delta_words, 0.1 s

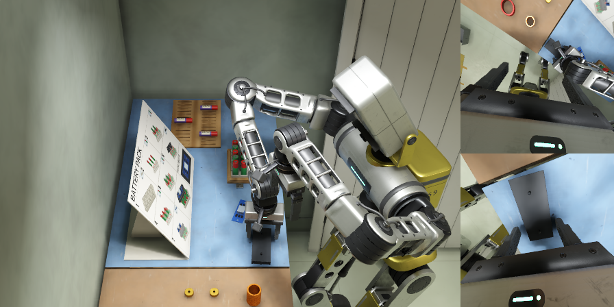R 104 1448 1134, 0 100 0, -100 0 6, 71. L 140 1149 1011, 0 100 0, -36 0 93, 110. Base. Camera 1484, 0 70 71, 100 0 0

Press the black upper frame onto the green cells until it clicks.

R left 2 up 4 near 18 tipaway 0 L right 0
